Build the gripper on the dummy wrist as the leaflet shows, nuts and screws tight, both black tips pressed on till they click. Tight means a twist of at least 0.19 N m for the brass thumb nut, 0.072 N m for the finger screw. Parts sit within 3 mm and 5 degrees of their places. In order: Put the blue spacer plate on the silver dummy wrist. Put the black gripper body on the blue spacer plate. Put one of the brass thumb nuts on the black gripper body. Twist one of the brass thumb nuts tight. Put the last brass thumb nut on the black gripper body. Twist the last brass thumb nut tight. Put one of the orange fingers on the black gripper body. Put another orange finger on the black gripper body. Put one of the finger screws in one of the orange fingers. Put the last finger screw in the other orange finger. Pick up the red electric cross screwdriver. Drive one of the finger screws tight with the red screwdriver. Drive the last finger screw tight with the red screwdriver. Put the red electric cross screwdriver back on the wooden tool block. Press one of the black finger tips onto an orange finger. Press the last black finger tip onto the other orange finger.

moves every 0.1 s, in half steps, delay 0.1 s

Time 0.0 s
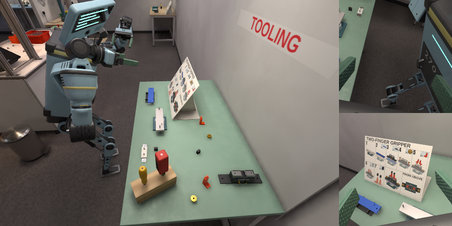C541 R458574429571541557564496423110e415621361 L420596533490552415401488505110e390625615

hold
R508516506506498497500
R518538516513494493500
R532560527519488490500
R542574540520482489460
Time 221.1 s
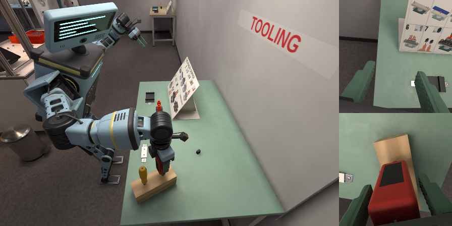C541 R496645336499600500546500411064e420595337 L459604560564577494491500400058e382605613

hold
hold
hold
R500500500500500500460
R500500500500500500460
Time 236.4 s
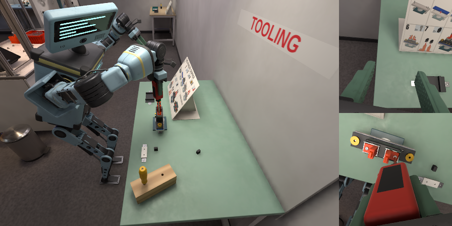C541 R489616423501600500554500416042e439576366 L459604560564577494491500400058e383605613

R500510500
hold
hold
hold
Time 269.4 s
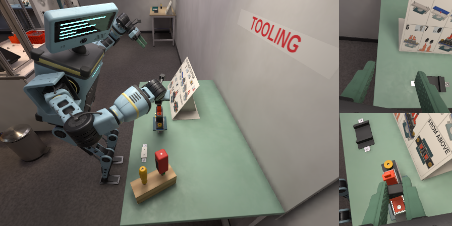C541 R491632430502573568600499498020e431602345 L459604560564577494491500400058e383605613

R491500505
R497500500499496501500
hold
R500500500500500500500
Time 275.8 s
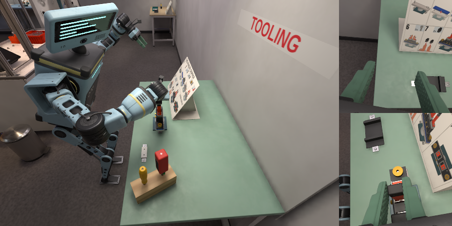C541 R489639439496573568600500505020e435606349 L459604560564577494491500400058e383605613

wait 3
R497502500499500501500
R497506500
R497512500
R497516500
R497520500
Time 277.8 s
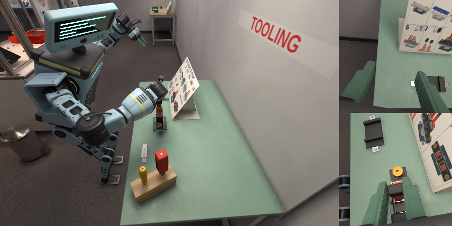C541 R489639439496573569600500505020e436607349 L459604560564577494491500400058e383605613

hold
hold
R497496500499498501510
R497496500499498501506
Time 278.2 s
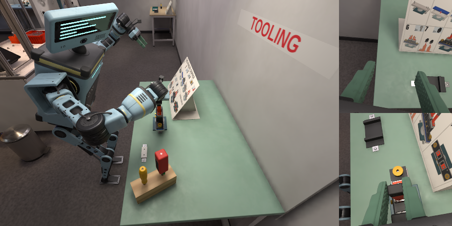C541 R489639439496573568600501505029e436606350 L459604560564577494491500400058e383605613

R500494500500500500500
R500478500
R499454499
R483436494
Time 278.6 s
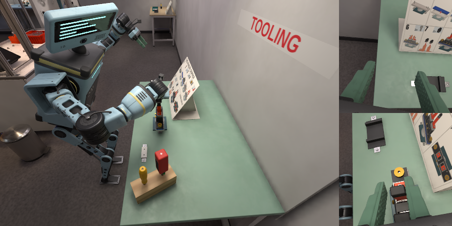C541 R489635439496573568600501505026e436605350 L459604560564577494491500400058e383605613

R468428489
R455424482e474462478
R447424479500500500534e469466474
R441428479e467474474 Le500502500
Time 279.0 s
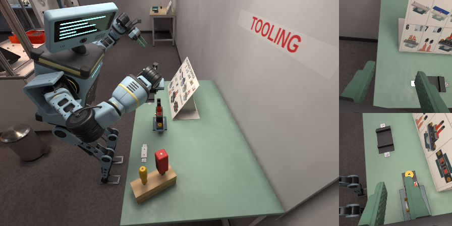C541 R479617435496573568600500505033e430597345 L459604560564577494491500400058e383605612

R437434478499500501500e465478475
R441434479 L500498500
R445450481
R458458485
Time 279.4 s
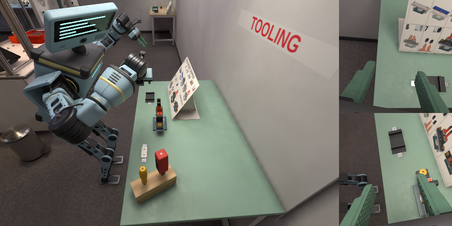C541 R467605431496574568600501505060e425594341 L459604560564577494491500400058e383605613

R470470490
R483484494
hold
hold
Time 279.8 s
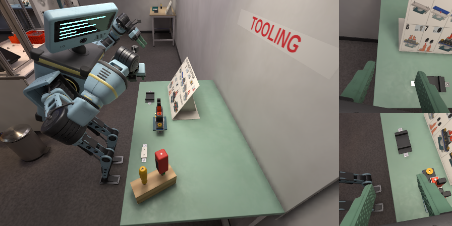C541 R462599429496573568600501505060e421592338 L459604560564577494491500400058e382605613

hold
hold
hold
hold
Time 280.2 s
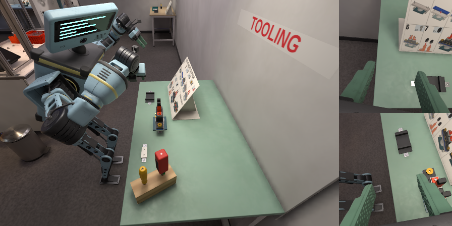C541 R462599429496573568600501505060e421592338 L459604560564577494491500400058e383605613

hold
hold
hold
hold
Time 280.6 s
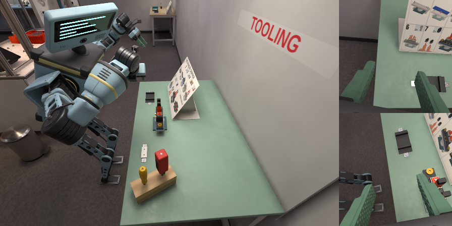C541 R462599429496573568600501505060e421592338 L459604560564577494491500400058e383605613

done
